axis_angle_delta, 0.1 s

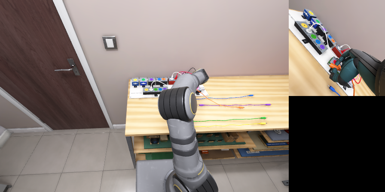R 561 -111 118, 2 -3 -100, 100 8 2, 3, tips 15 26 90, 16 46 92, 6 37 55. Base. Camera 19 156 645, 68 -3 -73, -4 -100 0

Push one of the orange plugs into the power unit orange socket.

position: 4.3 -1.9 1.9; rotation: -0.96 -0.23 0.18 18.5; gripper: 0.0; thumb: 0.1 0.5 -0.2; index: 0.1 -0.5 -0.3; middle: 0.0 0.1 -0.1
base: 0.0 0.0 0.0
